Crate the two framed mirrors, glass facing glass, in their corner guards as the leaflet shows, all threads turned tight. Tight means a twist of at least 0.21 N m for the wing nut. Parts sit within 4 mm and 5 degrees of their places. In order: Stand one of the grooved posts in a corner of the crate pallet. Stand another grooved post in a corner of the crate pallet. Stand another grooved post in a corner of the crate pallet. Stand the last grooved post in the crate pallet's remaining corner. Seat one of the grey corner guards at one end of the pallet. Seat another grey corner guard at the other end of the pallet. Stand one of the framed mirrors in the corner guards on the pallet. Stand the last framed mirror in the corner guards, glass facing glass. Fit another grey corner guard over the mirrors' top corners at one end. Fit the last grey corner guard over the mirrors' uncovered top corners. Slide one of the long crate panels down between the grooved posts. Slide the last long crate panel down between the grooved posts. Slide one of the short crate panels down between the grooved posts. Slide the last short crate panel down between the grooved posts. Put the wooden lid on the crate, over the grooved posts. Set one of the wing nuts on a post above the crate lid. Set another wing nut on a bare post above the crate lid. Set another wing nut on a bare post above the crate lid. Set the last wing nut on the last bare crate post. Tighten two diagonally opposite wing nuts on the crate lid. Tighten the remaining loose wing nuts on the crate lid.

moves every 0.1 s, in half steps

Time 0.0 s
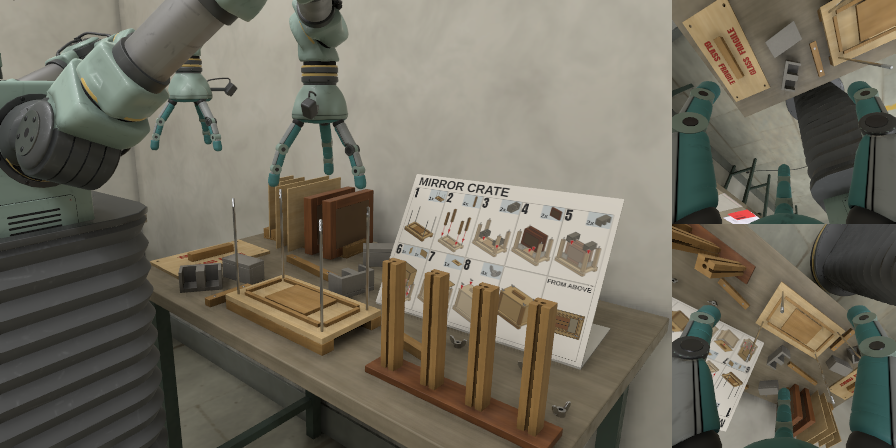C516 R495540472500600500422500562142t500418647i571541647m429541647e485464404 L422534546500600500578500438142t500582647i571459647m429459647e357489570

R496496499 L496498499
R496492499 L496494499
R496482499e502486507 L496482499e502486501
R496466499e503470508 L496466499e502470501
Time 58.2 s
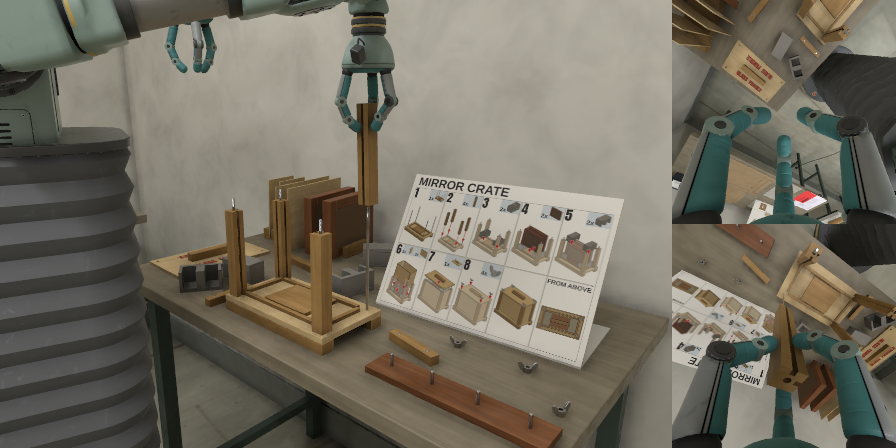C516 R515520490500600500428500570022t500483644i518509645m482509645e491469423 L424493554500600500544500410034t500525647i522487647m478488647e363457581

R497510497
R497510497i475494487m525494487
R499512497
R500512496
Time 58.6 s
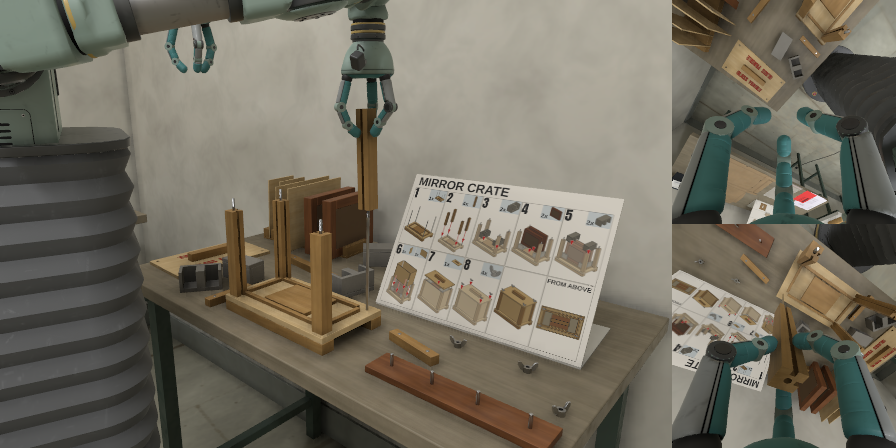C516 R515523490500600500428500569022t500483644i518509645m482509645e491471423 L424493554500600500544500410034t500525647i522487647m478488647e363457581

R500508496t500507497m525493486
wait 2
Ri474494487
Rm526494486
hold
R498498495t500506497i474494486
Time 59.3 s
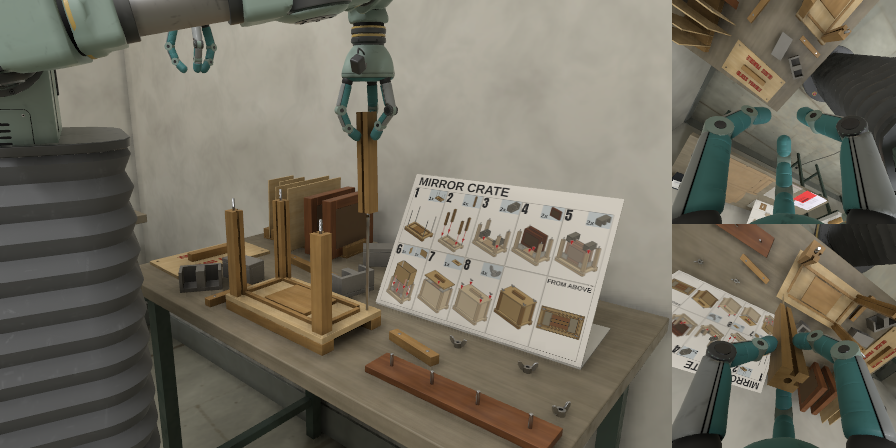C516 R515524490500600500428500570022t500483644i518509645m482510645e492472423 L424493554500600500544500410034t500525647i522487647m478488647e363457581

Ri474495486
hold
R498496495
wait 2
R502514490503500503500m526494486
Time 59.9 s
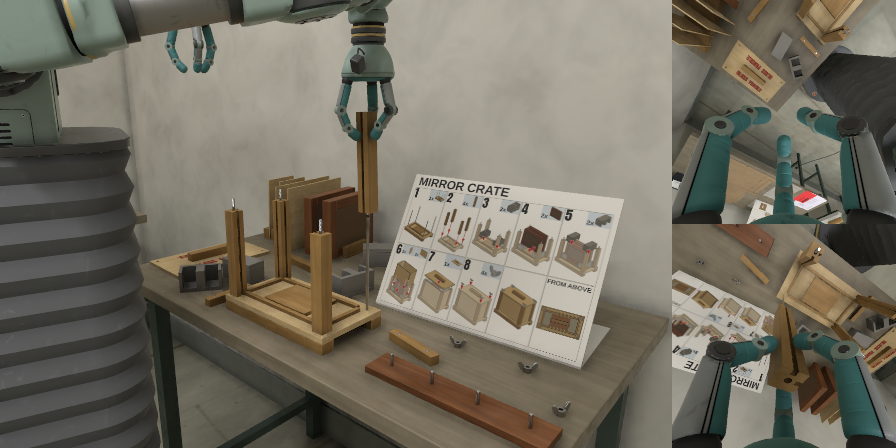C516 R515524489500600500428500570022t500483644i518510645m482510645e492472422 L424493554500600500544500410034t500525647i522487647m478488647e363457581

R505534487507500505500t500505498
R505564487
R501584492m526495486
R500598496
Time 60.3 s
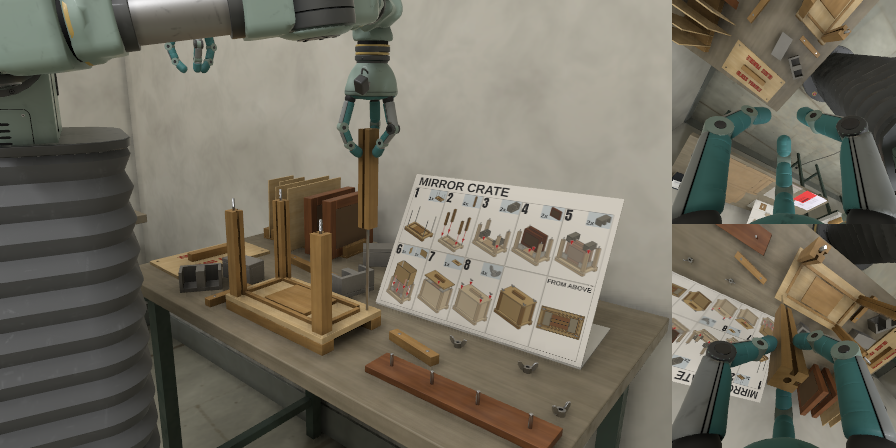C516 R516533488498600503428497569022t500483644i518510645m482510645e494479420 L424493554500600500544500410034t500525647i522487647m478488647e363457581

R499606497
R497608497
R497608497t500505498i474496487
R497606497502500501500i474496486
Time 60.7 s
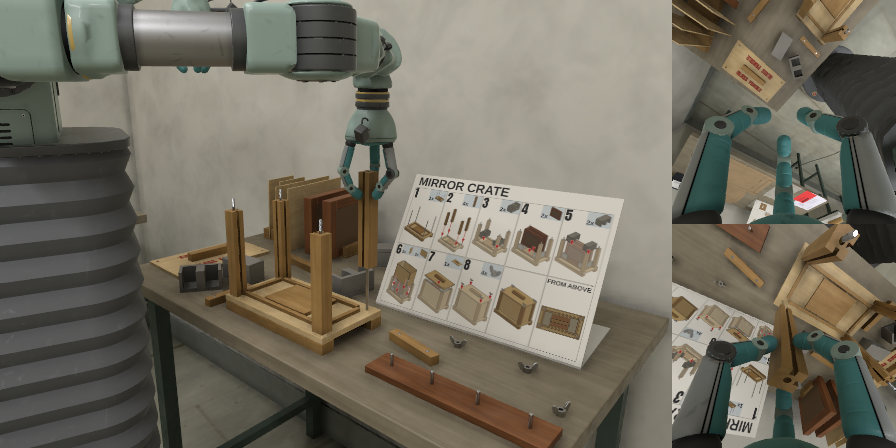C516 R516553488498600503428497570022t500483644i518510645m482510645e494491419 L424493554500600500544500410034t500525647i522487647m478488647e363457581

R497600497
R500584496t500504498
R499564497
R499544497
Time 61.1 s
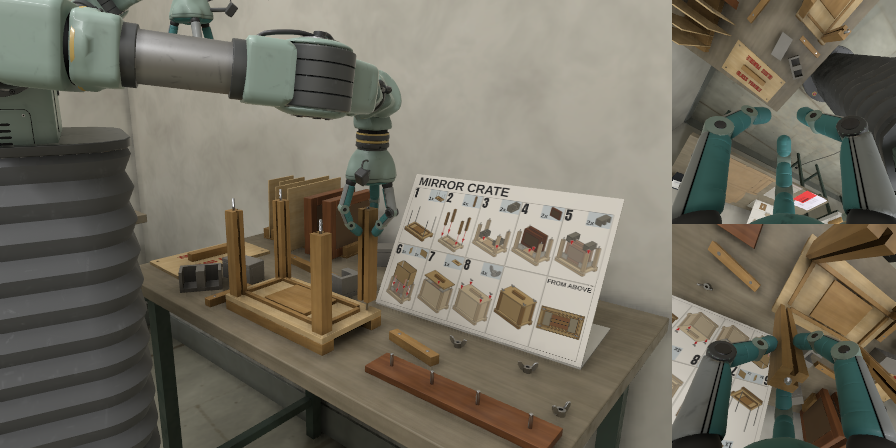C516 R516569488497600503428496569022t500483644i518510645m482510645e494502420 L424493554500600500544500410034t500525647i522487647m478488647e363457581

R497530497
R498514495
hold
hold
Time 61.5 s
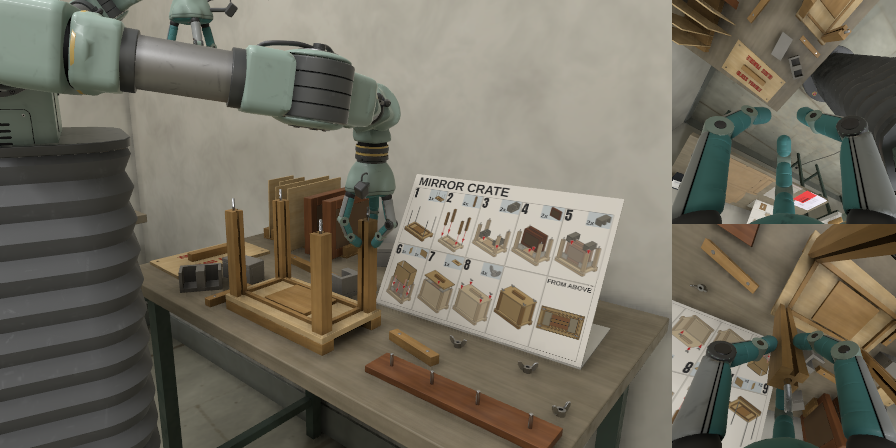C516 R516573488498600503428496569022t500483644i518510645m482510645e493504420 L424493554500600500544500410034t500525647i522487647m478488647e363457581

R499498497
hold
Rt500503499i482493491m519493490 L500502496
Rt500501500i493499498m508499498 L498520493500502500500
Rt500499500i500501500m500501500 L498546489500504500500
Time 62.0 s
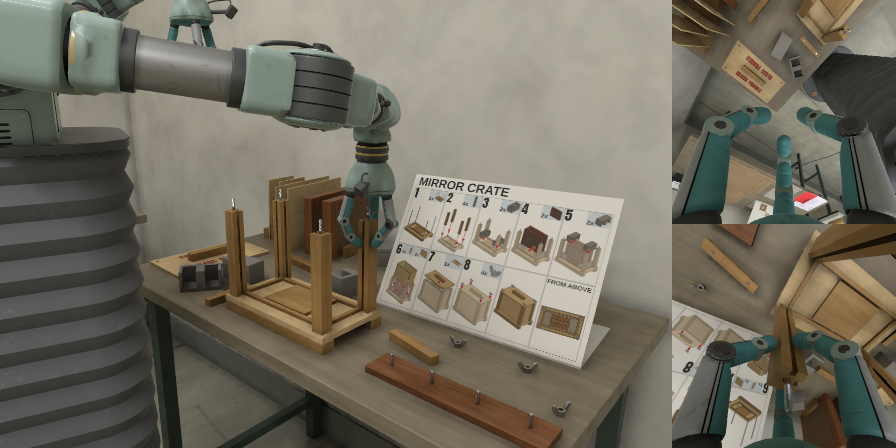C516 R516573488498600503428496569023t500482645i519510645m481509646e493504420 L424495553500600500543500410034t500525647i522487647m478488647e363457582

Rt500498500i501502500m498502500 L496582481500506500500
R499494497t500497500i502502500m498502500 L498612478500508500500
R499476497t500496500i503502500m497502500 L497634473500510500500
R499448497i503502500 L496646471500510500500
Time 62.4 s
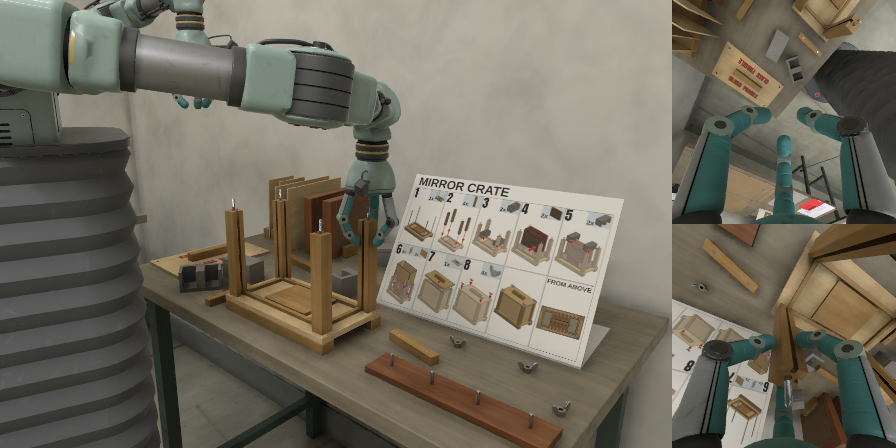C516 R516571488498600503428496569031t500479645i521512646m478512646e493504420 L424515550500600500539500408034t500525647i522487647m478488647e364467585

R497414497t500497500 L496650471500510500500
R498386495t500496501m498501500 L494652470500510500500
R497364497498500499500t500495502i501501501m498501501 L494652470501512498500
R497354497496500499500i501501501m498502501 L495652468499512497500
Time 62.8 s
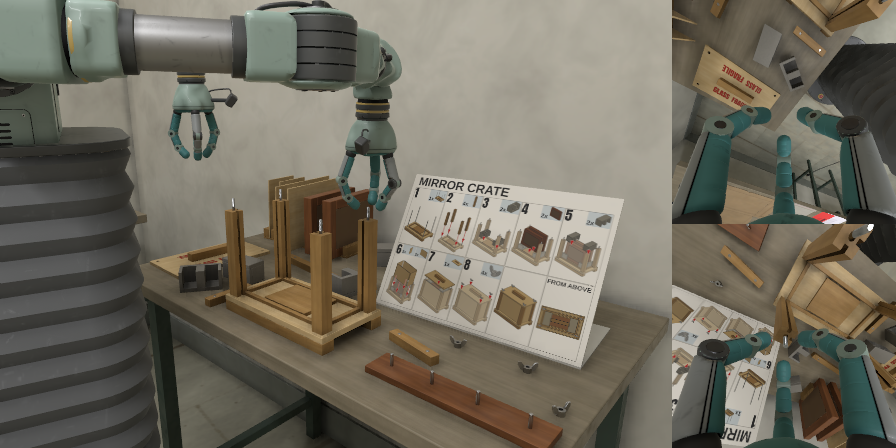C516 R516552488498600503428497570037t500474646i523513646m476513646e495492419 L423543545500600501533501405034t500525647i522487647m478488647e367481587

R497358497494500498500t500497501i501501501 L496652471499512497500
R497374497i501501500 L496652471500510500500
R497404497497500497500 L496652471500510500500
R499434497t500499500 L498648471500512500500e537580488
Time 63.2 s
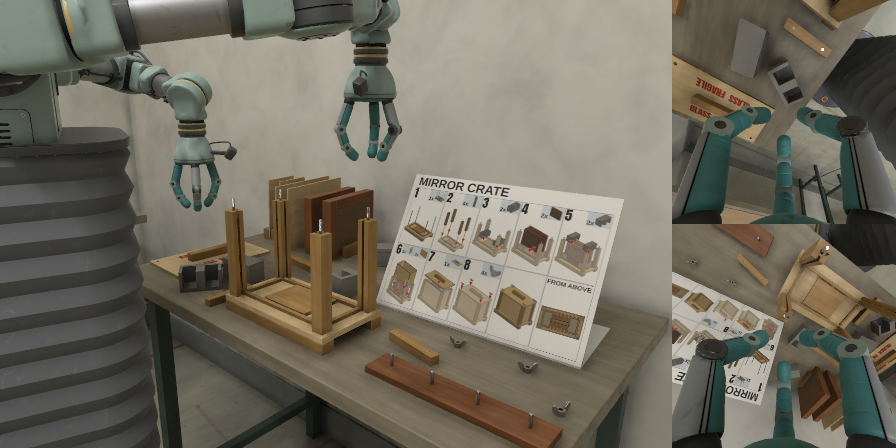C516 R516531488500600501428500570040t500472646i524514646m475514647e493477420 L423570541499600500527500404034t500525647i522487647m478488647e371495587

R500464496 L497638473501510498500e530572488
L498620476501510498500
L497590480
L497560486
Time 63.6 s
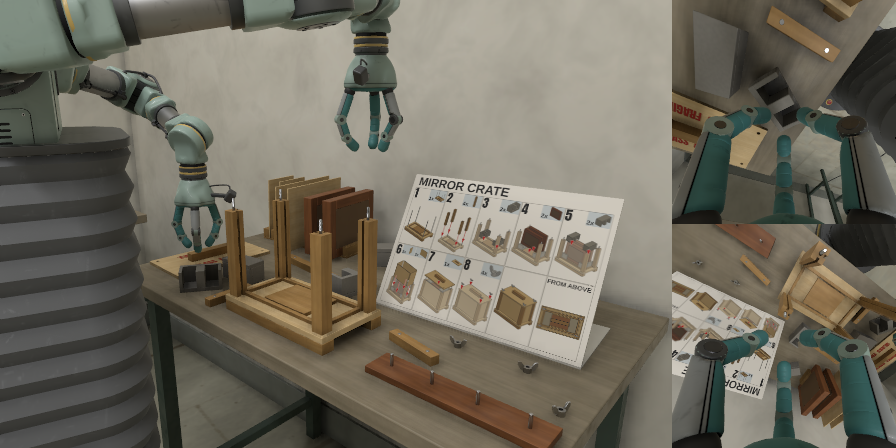C516 R516528488500600500428500570041t500472646i525514646m475514647e493474421 L422591537499600500521500402034t500525647i522487647m478488647e377507584

L498530493501502498500
hold
R497496497
hold
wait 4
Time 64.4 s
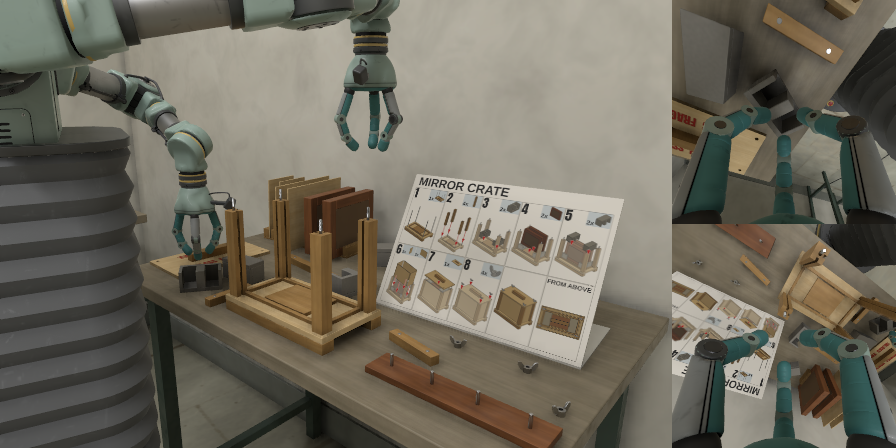C516 R516528488500600500428500570041t500472646i525514646m475514647e493474421 L422594537500600500520500402034t500525647i522487647m478488647e377509584

L499496497
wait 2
L499514497
L499532497
L499548497
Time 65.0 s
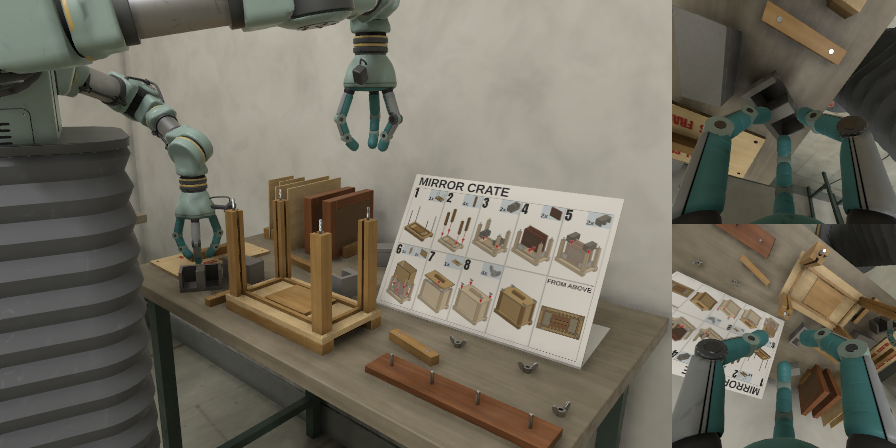C516 R516528488500600500428500570041t500472646i525514646m475514647e493474421 L422597536500600500520500402034t500525647i522487647m478488647e377511583

L499552497
L499548497
L499536497
L499520497
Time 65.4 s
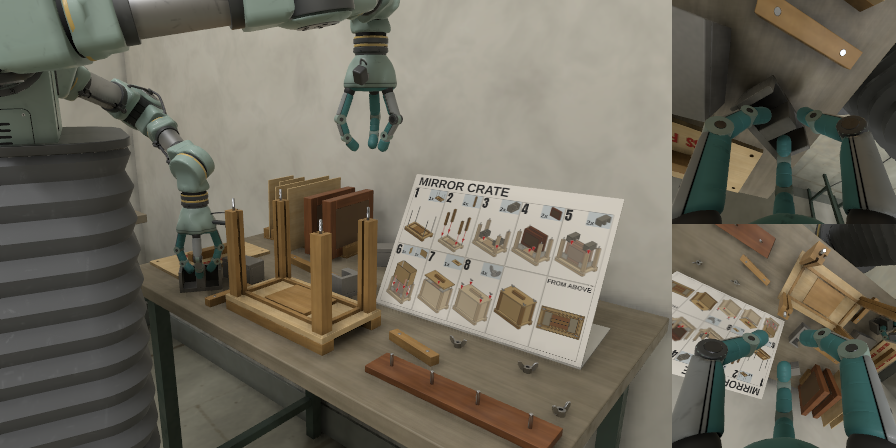C516 R516528488500600500428500570041t500472646i525514646m475514647e493474421 L423605537500600500520500402034t500525647i522487647m478488647e378516582

hold
hold
hold
Lt500495500i497502500m504502500
Li496503500
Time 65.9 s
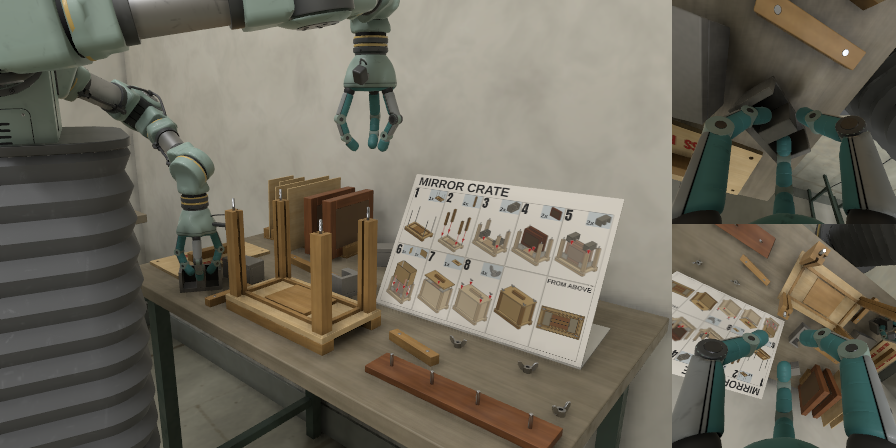C516 R516528488500600500428500570041t500472646i525514646m475514647e493474421 L423606537500600500520500402031t500523647i521488647m480488647e378517581

Lt500494500m504502500
Lt500495500i496503500m504503500
Lt500499500i499500500m501501500
Lt500495498i494503497m506504497
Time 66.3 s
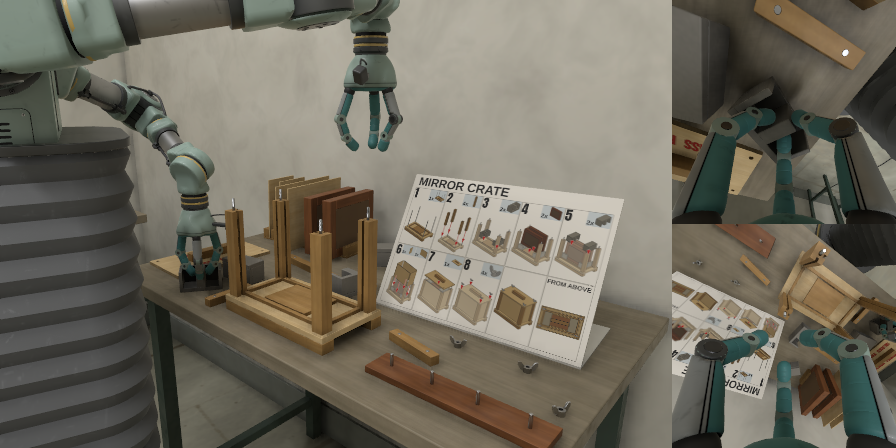C516 R516528488500600500428500570041t500472646i525514646m475514647e493474421 L423606537500600500520500402023t500519647i517490647m483490647e378517581

Lt500491496i488507494m512507494
Lt500487494i483509491m516509491
L499494497
L500474496i485508492
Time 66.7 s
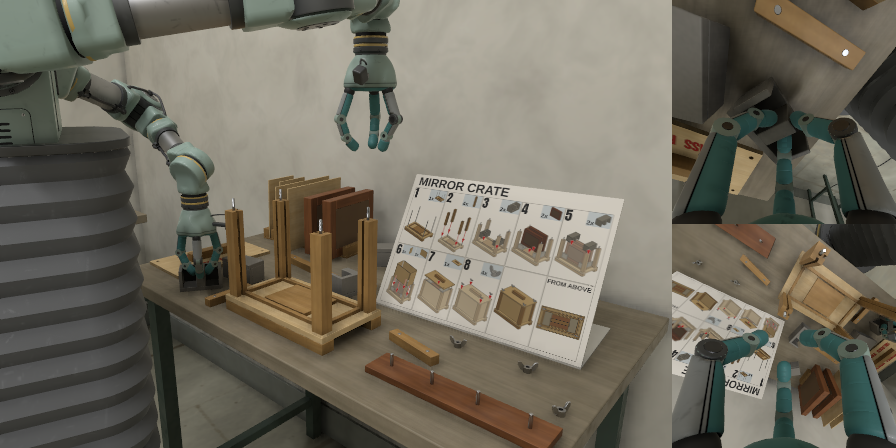C516 R516528488500600500428500570041t500472646i525514646m475514647e493474421 L423606537500600500521500402018t500516646i515492646m484492646e378517581

L504448495500498500500
L512412490500492500500
L523386485500484500500
L531366480500478500500
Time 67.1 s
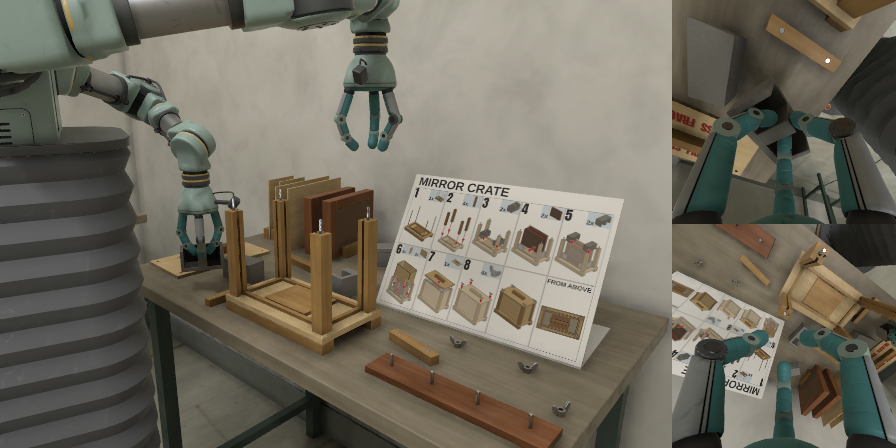C516 R516528488500600500428500570041t500472646i525514646m475514647e493474421 L425591535500600500526500404018t500516646i515492646m485492646e379510583

L534356477499476502500
L537352476499476502500
L537350476500476500500
L537352476502476501500
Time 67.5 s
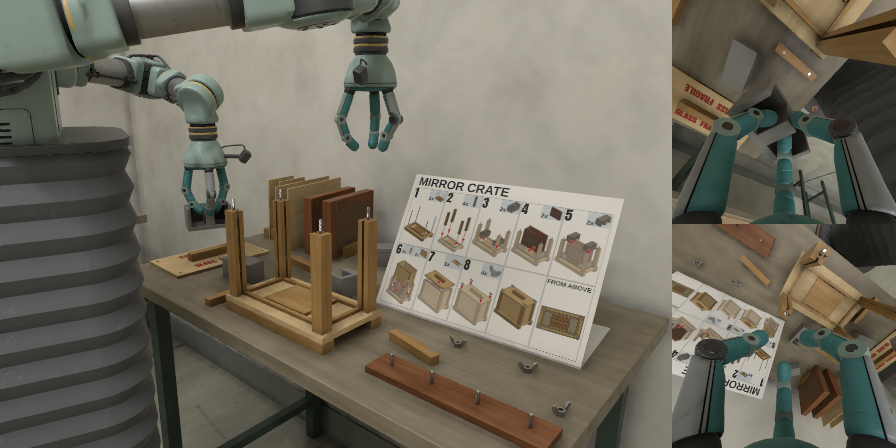C516 R516528488500600500428500570041t500472646i525514646m475514647e493474421 L432565531500600500541500409018t500516646i515492646m485492646e385498583

L538352474502474501500
L549360467499474502500
L564372460499472502500
L590410449500472500500
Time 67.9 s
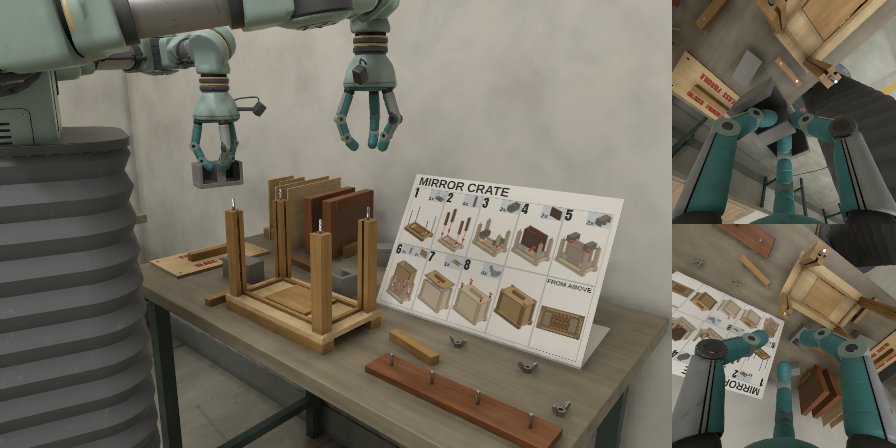C516 R516528488500600500428500570041t500472646i525514646m475514647e493474421 L442541526500600500555500416018t500516646i515492646m485492646e394484580

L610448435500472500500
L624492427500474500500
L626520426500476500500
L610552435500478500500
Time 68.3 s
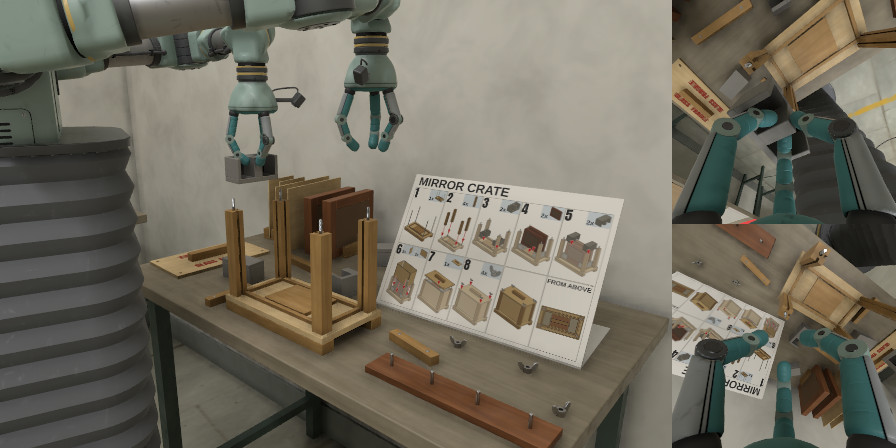C516 R517528488500600500428500570041t500472646i525514646m475514647e493474421 L463540514499600500568500426018t500516646i515492646m485492646e414482568

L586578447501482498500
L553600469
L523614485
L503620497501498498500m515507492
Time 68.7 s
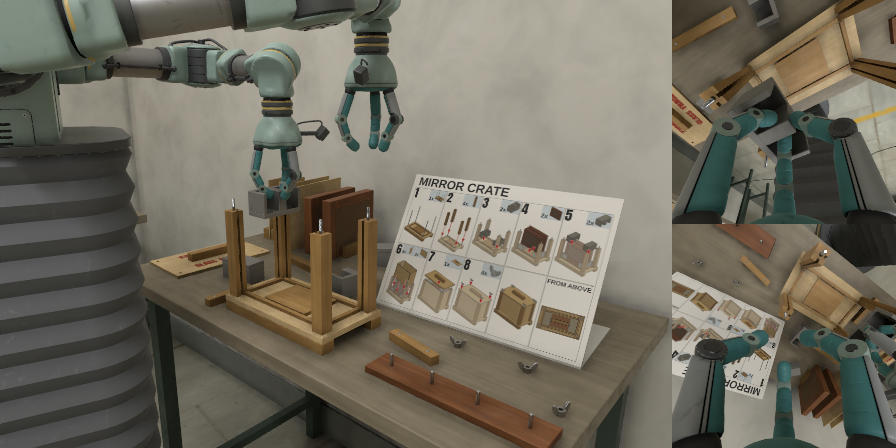C516 R517528488500600500428500570041t500472646i525514646m475514647e493474421 L473557508499600500572501431015t500513644i515493645m485494645e424492559

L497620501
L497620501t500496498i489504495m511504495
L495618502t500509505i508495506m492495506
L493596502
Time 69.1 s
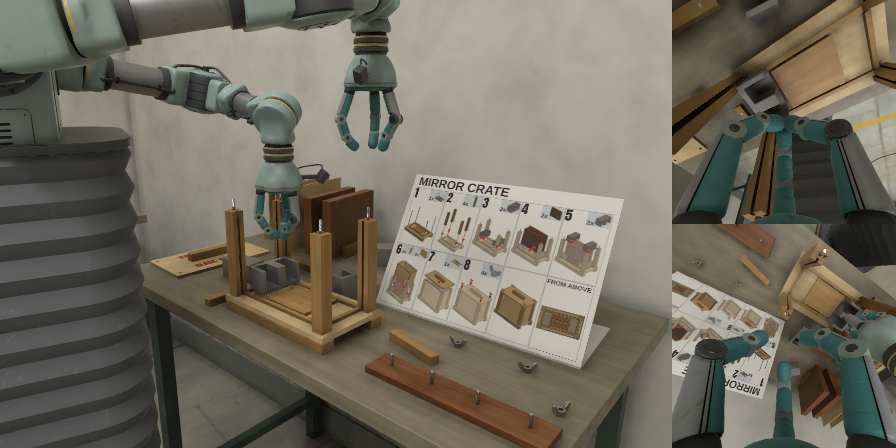C516 R516528488500600500428500570041t500472646i525514646m475514647e493474421 L473579509499600500573501431005t500511644i509495644m491495644e424506557

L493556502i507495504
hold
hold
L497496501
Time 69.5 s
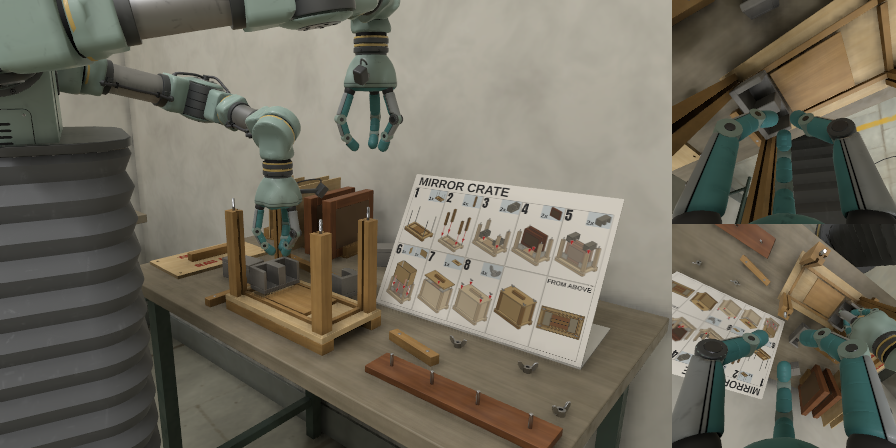C516 R516528488500600500428500570041t500472646i525514646m475514647e493474421 L472584509500600500573501431017t500517647i514492646m486492647e423510557

hold
L498498499t500501500i501499500m499499500
L496506505500502500500t500507500i506497500m494497500
L493516512500504500500
